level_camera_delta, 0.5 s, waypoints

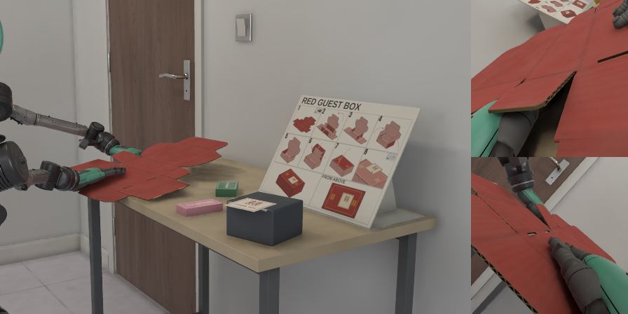R -386 444 1737, 35 82 45, 41 -56 71, 27, tips 56 104 75, 27 141 100, 4 151 105, -18 145 98, -40 123 85. L -312 442 1955, 35 93 -14, -87 38 32, 29, tips 56 -104 74, 27 -143 97, 4 -153 102, -18 -145 97, -39 -120 88. Base. Camera 1146, 0 18 98, 100 -1 0

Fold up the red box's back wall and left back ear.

R489505488474500524498t501500500i500500499m500501498r500499500l500500501 L503500496500500499501t499500500i500500500r500499500l499497497 B500500500
